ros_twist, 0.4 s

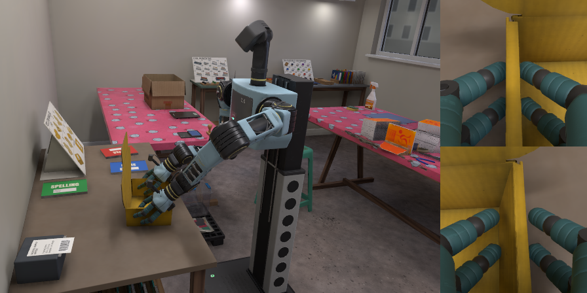R 486 -96 47, 71 -17 -69, -24 -97 0, 24, tips 18 -19 131, 19 20 131, -19 21 131, -19 -19 131. L 534 120 40, 74 -17 -66, -23 -97 0, 5, tips 19 11 131, 19 -11 131, -19 -9 130, -19 12 131. Base. Camera 703 1252 729, -36 -87 -34, -93 36 6

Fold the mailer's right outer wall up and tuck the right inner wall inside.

right_twist: {linear: {x: -0.001, y: -0.007, z: -0.001}, angular: {x: -0.02, y: -0.01, z: 0.04}}
right_gripper: {position: 0.011}
right_thumb: {thumb_x: 0.000, thumb_y: 0.018, thumb_z: 0.000}
right_index: {index_x: 0.000, index_y: -0.019, index_z: 0.000}
right_middle: {middle_x: 0.000, middle_y: -0.016, middle_z: 0.000}
right_ring: {ring_x: 0.000, ring_y: -0.008, ring_z: 0.002}
left_twist: {linear: {x: 0.000, y: 0.000, z: 0.000}, angular: {x: 0.00, y: 0.00, z: 0.00}}
left_gripper: {position: 0.000}
left_thumb: {thumb_x: 0.000, thumb_y: 0.000, thumb_z: 0.000}
left_index: {index_x: 0.000, index_y: 0.000, index_z: 0.000}
left_middle: {middle_x: 0.000, middle_y: 0.000, middle_z: 0.000}
left_ring: {ring_x: 0.000, ring_y: 0.000, ring_z: 0.000}
cmd_vel: {linear: {x: 0.000, y: 0.000}, angular: {z: 0.000}}
